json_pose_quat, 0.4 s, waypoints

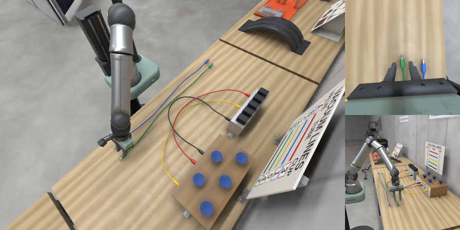R 410 -350 56, 1 -37 -93, -100 -4 0, 34. Base. Camera 793 -344 822, -37 34 -86, 74 67 -6
{"arm": {"position": [0.410, -0.350, 0.056], "rotation": [0.133, 0.707, -0.682, 0.134], "gripper": 0.034}, "base": [0.000, 0.000, 0.000]}

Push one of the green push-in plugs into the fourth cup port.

{"arm": {"position": [0.410, -0.350, 0.018]}}
